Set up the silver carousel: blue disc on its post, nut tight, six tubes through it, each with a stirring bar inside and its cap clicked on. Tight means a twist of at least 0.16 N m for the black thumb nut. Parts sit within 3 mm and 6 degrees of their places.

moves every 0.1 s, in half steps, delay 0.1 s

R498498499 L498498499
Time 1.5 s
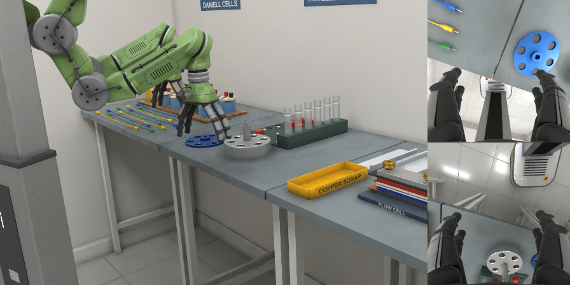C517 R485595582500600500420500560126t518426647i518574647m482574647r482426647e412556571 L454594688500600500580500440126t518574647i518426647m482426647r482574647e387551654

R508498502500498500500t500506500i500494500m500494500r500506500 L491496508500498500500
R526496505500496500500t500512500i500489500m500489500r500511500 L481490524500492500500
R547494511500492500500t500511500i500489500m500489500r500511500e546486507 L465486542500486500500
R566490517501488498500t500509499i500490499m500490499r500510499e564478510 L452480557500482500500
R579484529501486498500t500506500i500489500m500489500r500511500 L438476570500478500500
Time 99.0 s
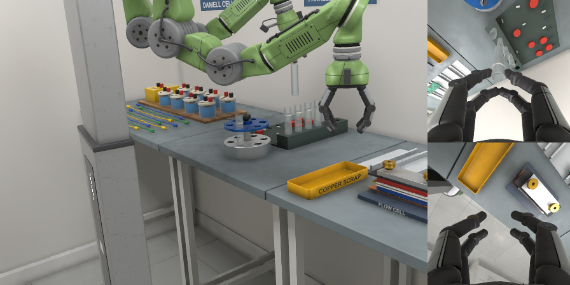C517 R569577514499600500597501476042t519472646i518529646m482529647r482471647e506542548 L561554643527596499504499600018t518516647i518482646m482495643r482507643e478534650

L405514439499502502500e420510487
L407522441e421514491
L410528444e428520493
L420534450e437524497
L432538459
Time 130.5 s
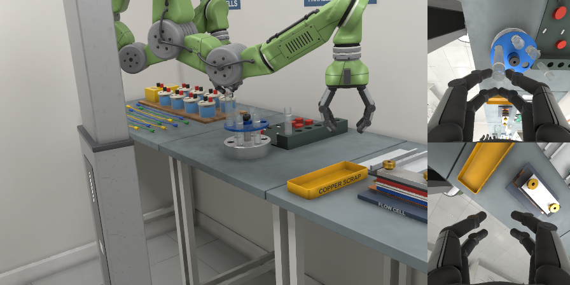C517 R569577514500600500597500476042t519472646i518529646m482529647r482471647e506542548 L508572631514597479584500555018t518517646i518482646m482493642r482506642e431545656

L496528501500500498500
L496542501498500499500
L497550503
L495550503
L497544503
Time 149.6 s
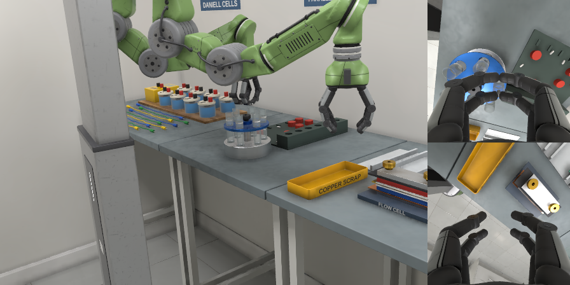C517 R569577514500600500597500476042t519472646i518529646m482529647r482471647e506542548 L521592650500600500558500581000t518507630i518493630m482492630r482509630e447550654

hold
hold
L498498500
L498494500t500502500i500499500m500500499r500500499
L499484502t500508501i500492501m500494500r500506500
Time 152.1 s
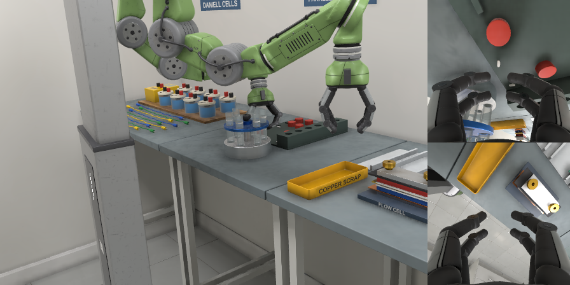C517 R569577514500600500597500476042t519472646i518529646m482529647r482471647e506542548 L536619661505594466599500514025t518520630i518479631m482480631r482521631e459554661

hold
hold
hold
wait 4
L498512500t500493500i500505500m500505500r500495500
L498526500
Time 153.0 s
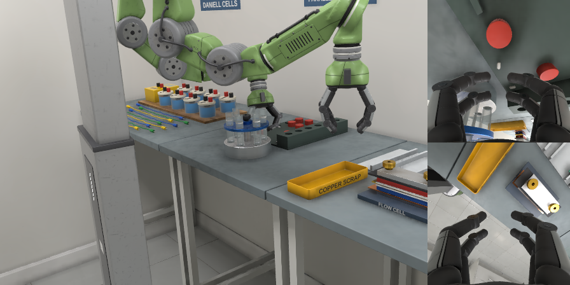C517 R569577514500600500597500476042t519472646i518529646m482529647r482471647e506542548 L536620661505594466599500515024t518520630i518480631m482480631r482520631e459555661

L498528500i500505500m500505500r500495500
L498524500t500497500i500505500m500505500r500495500
L498514500i500505500m500505500r500495500
L496506501t500498500i500505500m500505500r500495500
Lt500497500i500505500m500505500r500495500
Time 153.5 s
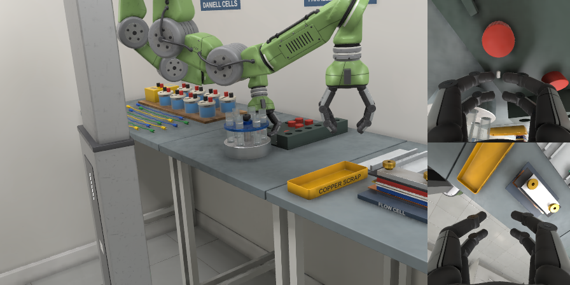C517 R569577514500600500597500476042t519472646i518529646m482529647r482471647e506542548 L536626661505594466599500515010t518513631i518487631m482487631r482513631e459556661

L498500500500498498500t500496500i500505500m500505500r500495500
Lt500496500i500505500m500505500r500495500
L498500500500496500500t500496500i500505500m500504500r500495500
Lt500500499i500503498m500502498r500498498
L498502500500496500500t500498497i500506496m500504496r500495496
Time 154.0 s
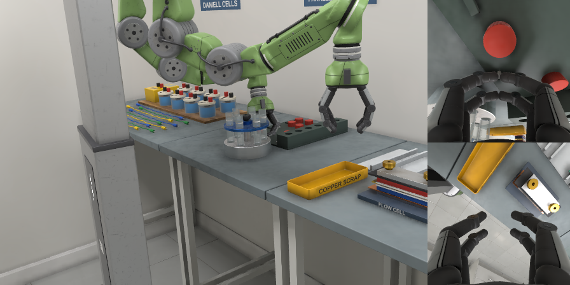C517 R569577514500600500597500476042t519472646i518529646m482529647r482471647e506542548 L536626661506594466599500517001t518509631i518492632m482493631r482507632e459556661

hold
L498498500500498500500t500496498i500506497m500505498r500495497
L498486500
L498470500t500497499i500505498r500496498
L499452502t500498499i500504498m500503499r500497499
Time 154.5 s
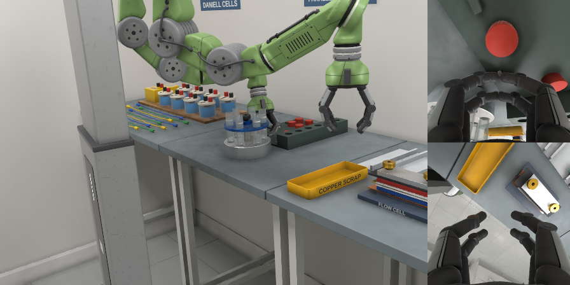C517 R569577514500600500597500476042t519472646i518529646m482529647r482471647e506542548 L536624661506594467598500519001t518509630i518492631m482494630r482506630e458556661

L499438502
L498424500500496500500
L498416499500492500500
L498414492498482500500t500497499r500496498
L501420485498470500500i500505498m500504498
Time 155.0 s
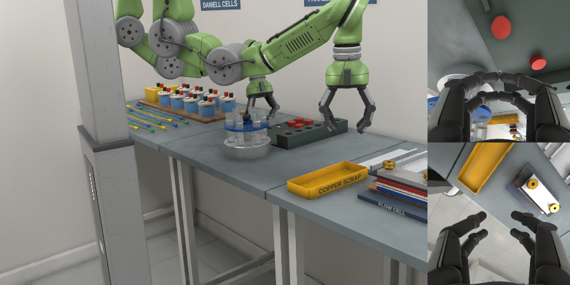C517 R569577514500600500597500476042t519472646i518529646m482529647r482471647e506542548 L536606661508594467597499523001t518509631i518493631m482494630r482506631e456552660

L500430473500464500500t500496498i500505497r500495497
L499438461500462500500i500506496m500505497r500494497
L497450447498462500500
L497462439498464500500i500506497m500505498r500495498
L497476437498464500500r500495497
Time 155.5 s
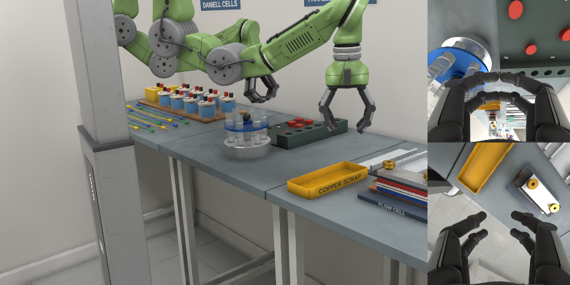C517 R569577514500600500597500476042t519472646i518529646m482529647r482471647e506542548 L537589651519594472584499554001t518509631i518492631m482494630r482506630e451552656

L496488441498462500500
L495496448498462500500t500497498i500504497m500503498r500497498
L495502456498464500500
L497506462500466498500
L499510469500470498500
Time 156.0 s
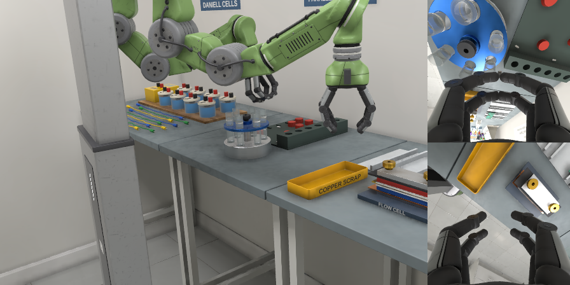C517 R569577514500600500597500476042t519472646i518529646m482529647r482471647e506542548 L536587637527594479562500579001t518509631i518492631m482494630r482506631e446554654

L497514480498482500500
L498516492498492500500
L498512499
hold
L496500501500500500500
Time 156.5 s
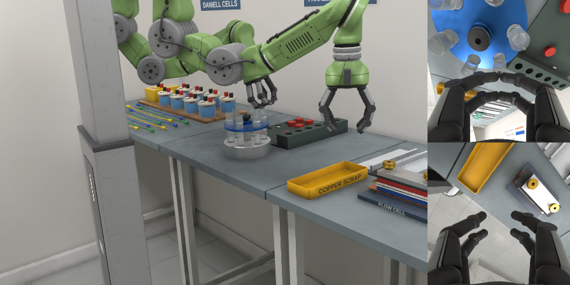C517 R569577514500600500597500476042t519472646i518529646m482529647r482471647e506542548 L537591633529594482552500585001t518509631i518492631m482494630r482506631e445556654

hold
hold
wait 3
Lt500499499i500502499m500502499r500498499
L499494502t500499500i500501500m500501500r500499500
L497482503t500501500i500499500m500499500r500501500
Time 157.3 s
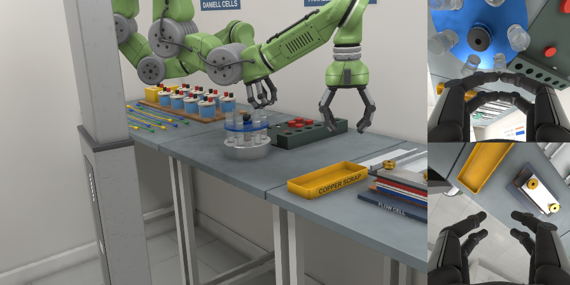C517 R569577514500600500597500476042t519472646i518529646m482529647r482471647e506542548 L537591633529594482552500585001t518509631i518492631m482494630r482506631e445556654

L498474509500496500500t500502500i500498500m500498500r500502500
L501480531500488500500t500503500i500497500m500497500r500503500
L506494558500478502500t500507500i500492500m500492500r500508500
L508506581503472503500t500512500i500488500m500487500r500513500
L512516596503468503500t500512501i500487500m500486500r500514500
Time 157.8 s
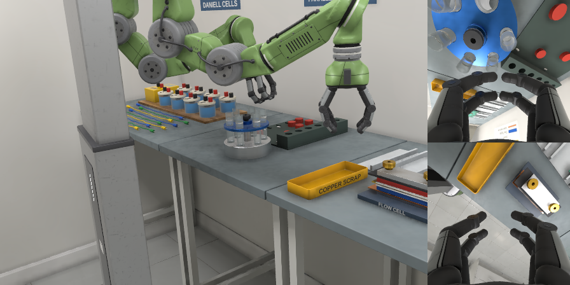C517 R569577514500600500597500476042t519472646i518529646m482529647r482471647e506542548 L538587641530594486542500591012t518515631i518487631m482488631r482512631e447555654

L512526606501466504500
L511534609500468502500t500503500
L511540611502468501500t500500499
L510544607503466503500
L509552603503466503500
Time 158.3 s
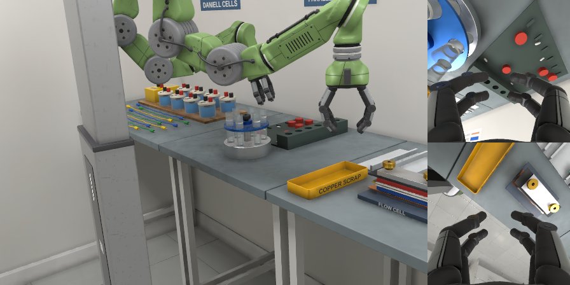C517 R569577514500600500597500476042t519472646i518529646m482529647r482471647e506542548 L541596670530595495514501599032t518524631i518476631m482476631r482524631e450556658

L510560597503468503500
L508564582501468504500
L504564567500468502500
L501560545500470502500
L500552527502476501500
